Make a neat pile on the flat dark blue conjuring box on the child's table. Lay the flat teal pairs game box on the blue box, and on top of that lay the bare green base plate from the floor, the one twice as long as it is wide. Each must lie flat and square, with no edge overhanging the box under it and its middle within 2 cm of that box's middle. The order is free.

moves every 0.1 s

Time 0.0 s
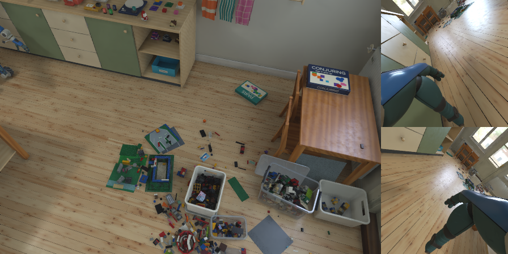C553 R032934747500600500598500480096t515488623i521606624m504606625e000824722 L035954862500600500402500520096t515512623i521394624m504394625e000848876

R499498500 L499498500
B502500500
B506500500
B511499500
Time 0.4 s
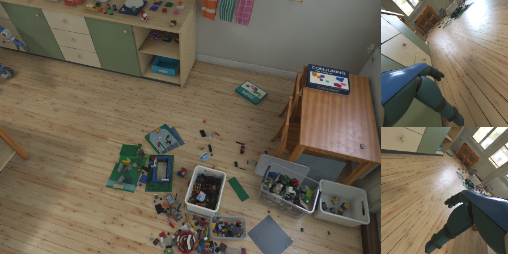C553 R033933746500600500598500480096t515488623i521606624m504606625e000824722 L036954861500600500402500520096t515512623i521394624m504394625e000848876

B517499500
B524499500
B530499500
R500500500 B535499500
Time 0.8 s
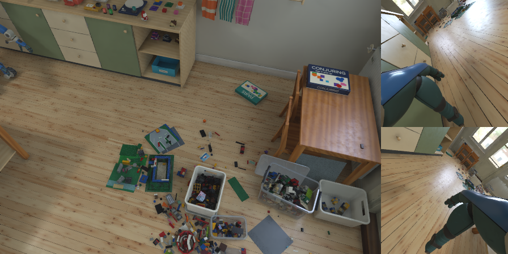C553 R042934744500600500598500480096t515488623i521606624m504606625e000824719 L045954859500600500402500520096t515512623i521394624m504394625e000848874

B540498500
B545498500
B549498500
B554498500
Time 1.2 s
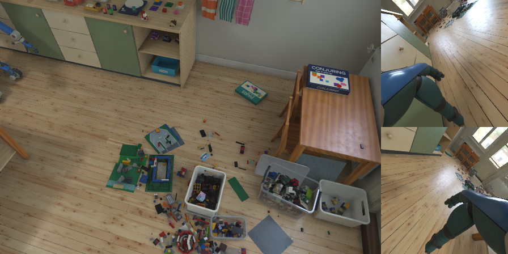C553 R063934739500600500598500480096t515488623i521606624m504606625e000824715 L066954854500600500402500520096t515512623i521394624m504394625e000848869

B559498500
B561497499
B564497499
B568497500
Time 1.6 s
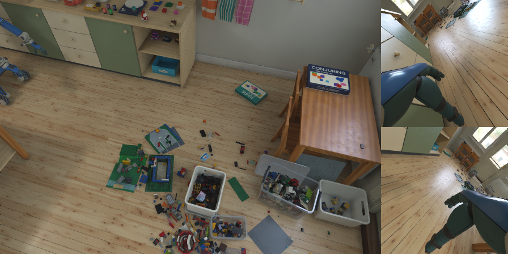C553 R090934732500600500598500480096t515488623i521606624m504606625e013824709 L093954847500600500402500520096t515512623i521394624m504394625e007848863

B569498500
B572497500
B574497500
B574497500
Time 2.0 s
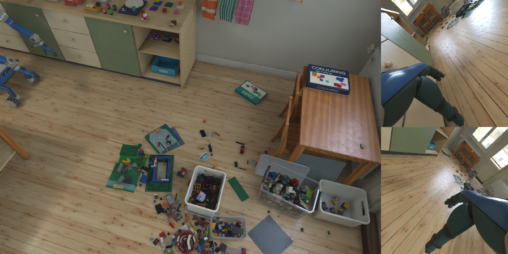C553 R120934725500600500598500480096t515488623i521606624m504606625e043824701 L123954840500600500402500520096t515512623i521394624m504394625e037848856

B574497500
B574497500
B573497500
B573497499
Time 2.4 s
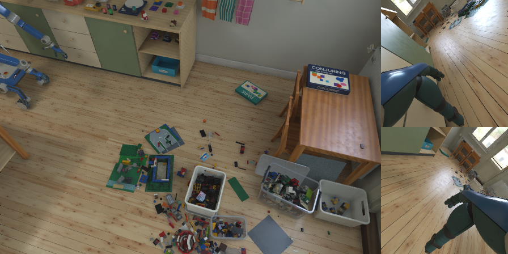C553 R151934717500600500598500480096t515488623i521606624m504606625e074824694 L154954832500600500402500520096t515512623i521394624m504394625e068848848

B572497499
B569497500
B567497500
B564497500
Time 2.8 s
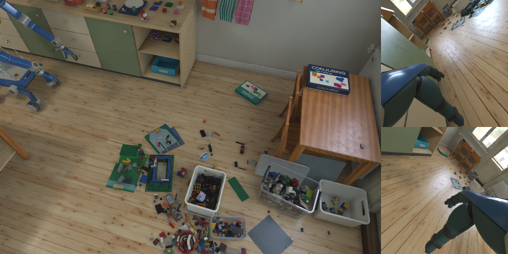C553 R180934710500600500598500480096t515488623i521606624m504606625e104824686 L183954825500600500402500520096t515512623i521394624m504394625e098848841

B561498500
B557498500
B553498500
B549498500
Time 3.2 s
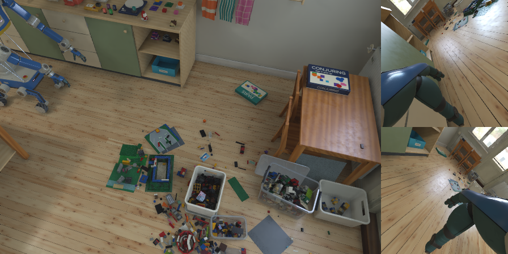C553 R204934704500600500598500480096t515488623i521606624m504606625e128824680 L207954819500600500402500520096t515512623i521394624m504394625e122848835

B544498500
B539498500
B534498500
B529499500
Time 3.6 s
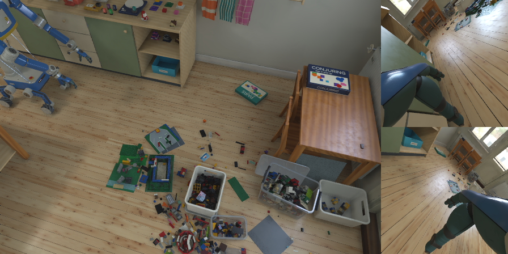C553 R219934700500600500598500480096t515488623i521606624m504606625e145824676 L223954815500600500402500520096t515512623i521394624m504394625e139848830

B524499500
B517499499
B511499500
B506500500
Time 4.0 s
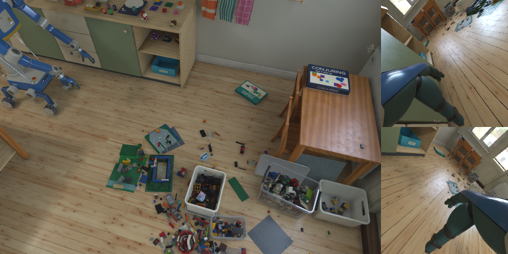C553 R226934699500600500598500480096t515488623i521606624m504606625e153824674 L229954813500600500402500520096t515512623i521394624m504394625e147848828

B503500500
B506500500
B512500500
B518499500
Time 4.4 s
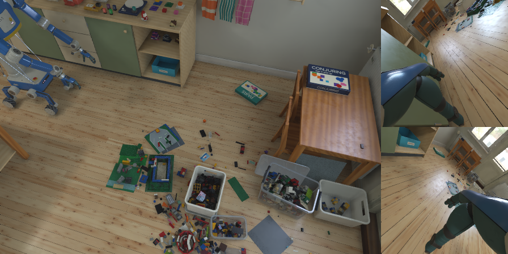C553 R229934698500600500598500480096t515488623i521606624m504606625e156824673 L233954813500600500402500520096t515512623i521394624m504394625e150848828

B524499500
B529499500
B535499500
B540498500
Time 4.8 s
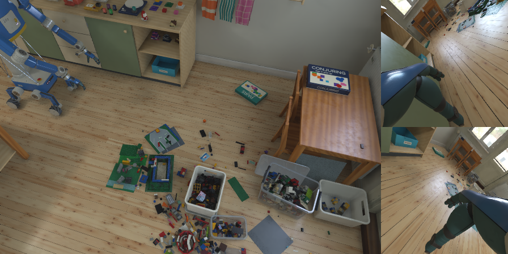C553 R242934695500600500598500480096t515488623i521606624m504606625e168824671 L246954810500600500402500520096t515512623i521394624m504394625e162848825

B545498500
B549498500
B553498500
B557498500
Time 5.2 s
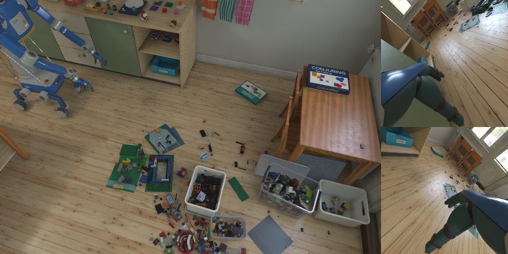C553 R264934689500600500598500480096t515488623i521606624m504606625e188824666 L267954804500600500402500520096t515512623i521394624m504394625e182848820

B561498500
B564497500
B568497500
B569497500
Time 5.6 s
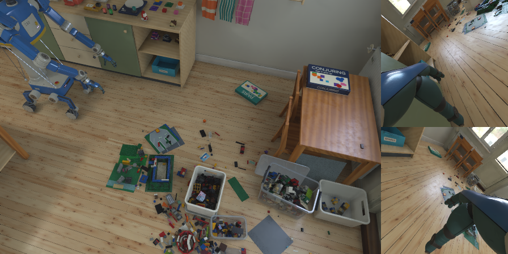C553 R291934683500600500598500480096t515488623i521606624m504606625e215824659 L294954797500600500402500520096t515512623i521394624m504394625e209848813

B571497500
B573497500
B574497500
B574497500
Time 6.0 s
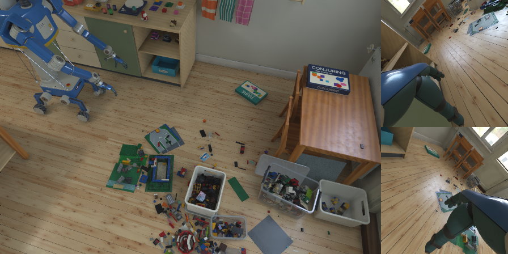C553 R322934675500600500598500480096t515488623i521606624m504606625e245824651 L325954790500600500402500520096t515512623i521394624m504394625e240848806

B574497500
B575497500
B573497500
B572497500
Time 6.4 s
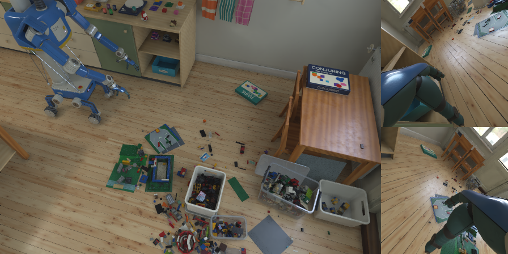C553 R349934668500600500598500480096t515488623i521606624m504606625e276824644 L353954783500600500402500520096t515512623i521394624m504394625e271848798

B570498500
B568498501
B564497501
B562497500
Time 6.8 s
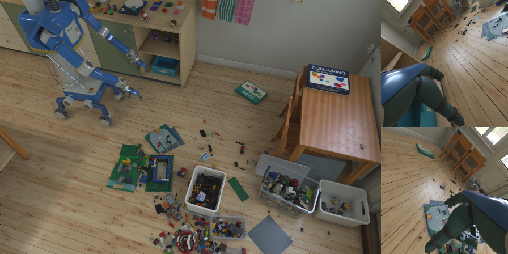C553 R381934661500600500598500480096t515488623i521606624m504606625e305824637 L384954776500600500402500520096t515512623i521394624m504394625e299848791

B559498500
B555498500
B551498500
B546498500
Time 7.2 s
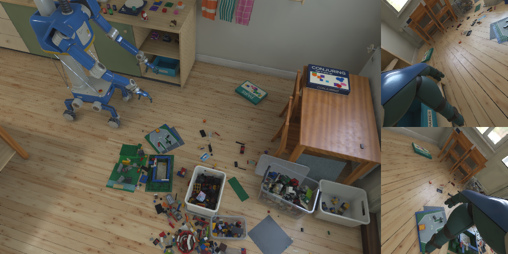C553 R404934655500600500598500480096t515488623i521606624m504606625e329824631 L407954770500600500402500520096t515512623i521394624m504394625e323848786

B541498500
B536498500
B531499500
B526499500
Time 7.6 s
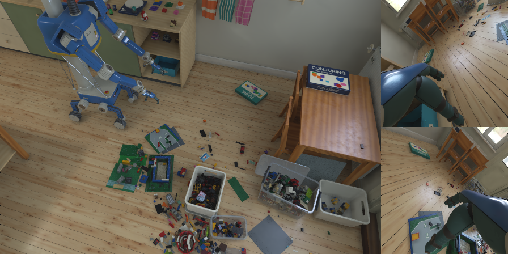C553 R419934652500600500598500480096t515488623i521606624m504606625e344824627 L422954767500600500402500520096t515512623i521394624m504394625e338848782

B520499500
B514499500
B508500500
hold
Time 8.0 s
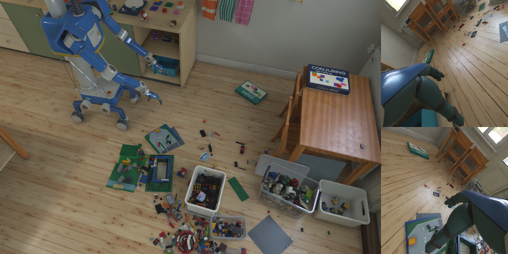C553 R424934650500600500598500480096t515488623i521606624m504606625e351824626 L427954765500600500402500520096t515512623i521394624m504394625e345848780

hold
hold
R499499501501500500500
R496501505504502501500
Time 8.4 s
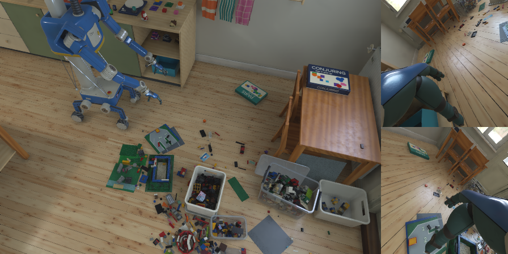C553 R423934651500600501598501480096t515488623i521606624m504606625e351824626 L427954765500600500402500520096t515512623i521394624m504394625e345848780

R492503511508505502500
R487505517513508504500
R483505525518511505500
R480504532523514506500
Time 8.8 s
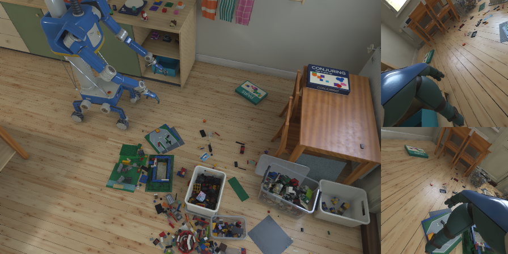C553 R419936659496598519595510470096t515488623i521606624m504606625e349826625 L427954765500600500402500520096t515512623i521394624m504394625e345848780

R479502538528517508500
R480498542533521509500
R482491547537524510500
R486483547540528510500
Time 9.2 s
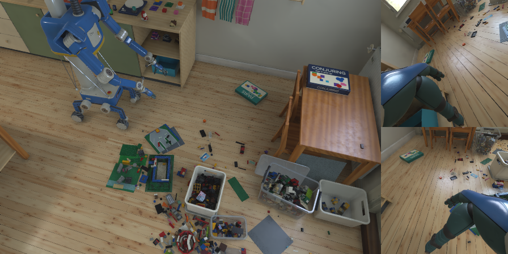C553 R410935678496578562580539455096t515488623i521606624m504606625e343831624 L427954765500600500402500520096t515512623i521394624m504394625e345848780

R492475544544531511500
R499467536547535512500
R508460525548538512500
R514455512550540512500
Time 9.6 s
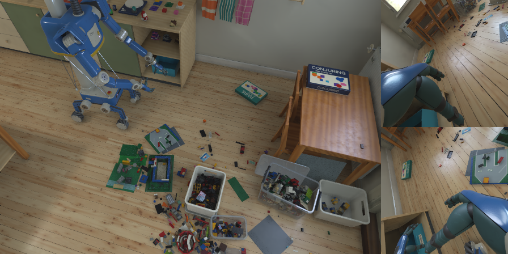C553 R413917695536517592543585468096t515488623i521606624m504606625e333837621 L427954765500600500402500520096t515512623i521394624m504394625e345848780

R519451497552543512500
R522451484554544513500e472513496
R522451473557545513500e474511498
R520453465558545512500e475511501
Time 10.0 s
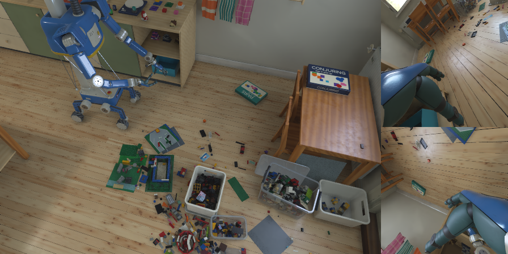C553 R424895685585470543521595525096t515488623i521606624m504606625e321843620 L427954765500600500402500520096t515512623i521394624m504394625e345848780

R513458460560544512500e472513505
R507465456560542512500e472512507
R499474453561542512500e472512509
R491484451560541511500e472511511
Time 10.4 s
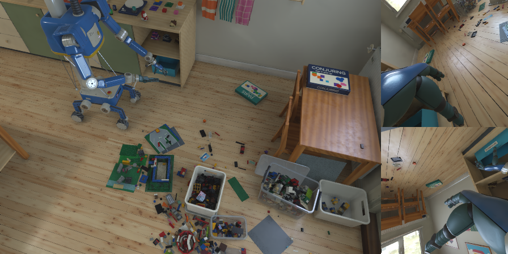C553 R427883663591487460541551576096t515488623i521606624m504606625e309848622 L427954765500600500402500520096t515512623i521394624m504394625e345848780

R483494452558540511500e471510511
R476501457555538511500e472509511
R470506464553537510500e472508511
R466508471550535510500e472506511
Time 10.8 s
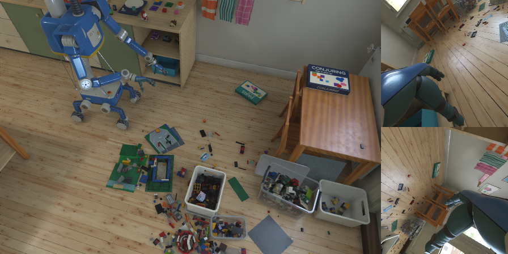C553 R417886645560540431574506567096t515488623i521606624m504606625e297852626 L427954765500600500402500520096t515512623i521394624m504394625e345848780

R464507478547532509500e473505511
R464505485543529509500e475504510
R465503492539526508500e477502509
R467500497535523508500e479501509
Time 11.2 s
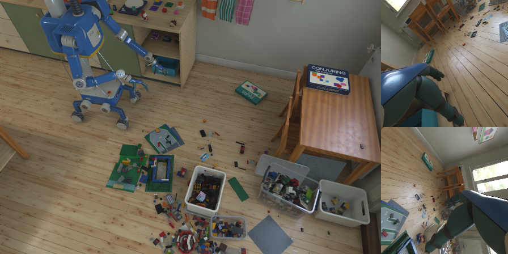C553 R400891640524586454596486525096t515488623i521606624m504606625e286853630 L427954765500600500402500520096t515512623i521394624m504394625e345848780

R469497499532520507500e480501508
R473495501528517506500e483501507
R476494503524514506500e485500507
R479493503520512505500e488499506
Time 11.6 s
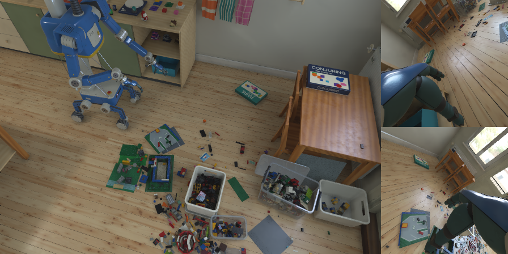C553 R386890642507600495599493491096t515488623i521606624m504606625e278853633 L427954765500600500402500520096t515512623i521394624m504394625e345848780

R483492503516510504500e490499504
R486493503512507503500
R490494502509505502500
R494497501505503502500
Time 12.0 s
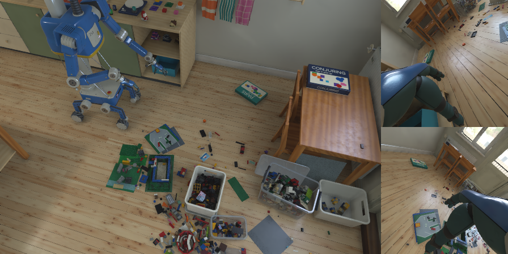C553 R381887643503599511598499480096t515488623i521606624m504606625e274853635 L427954765500600500402500520096t515512623i521394624m504394625e345848780

R497498501502501501500
hold
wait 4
R500498499
hold
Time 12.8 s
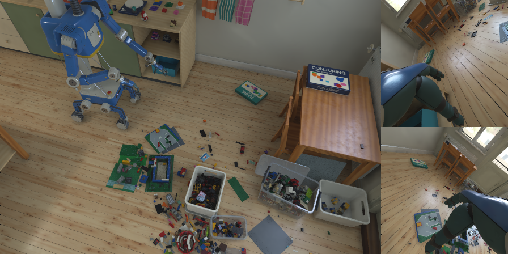C553 R381887644502599512598500480096t515488623i521606624m504606625e274853635 L427954765500600500402500520096t515512623i521394624m504394625e345848780

hold
hold
Rt500502500i500499500m500499500 L499494495m500501500
Rt500507502i500495501m500497500 L498488490t500499500i500501500
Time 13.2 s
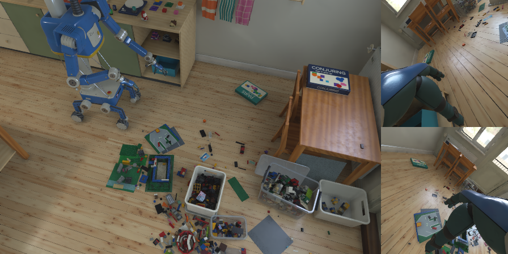C553 R381887643502599512598500480096t515490623i521604625m504606625e274853635 L426953764500600500402500520096t515512623i521394624m504394625e344848780

Ri500495502m500495500 L497480483t500495501i500503501m500502500
Rt500513503i500491502m500493500 L497472477t500498501i500501501m500501500
Rt500501500i500498500m500500501 L496465471m500501500
Rt500505501i500496501m500500501 L495461468i500501500m500501500
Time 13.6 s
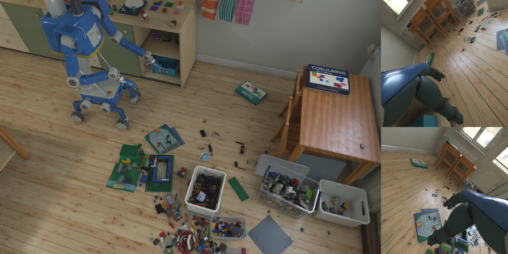C553 R381887643502599512598500480087t515498626i521597626m504602626e274853635 L425940753500600500402500520096t515510624i521397625m504396625e333853778

Rt500498499i500500499m500496500 L495458466e480506495
Rt500503500i500498500m500497499 L495458465t500499500m500502500e487503498
Rt500499499i500500499m500498499 L495458464i500497499e493501500
Rt500500499i500498500m500496500 L495459464t500498501i500496499m500501500e498500499
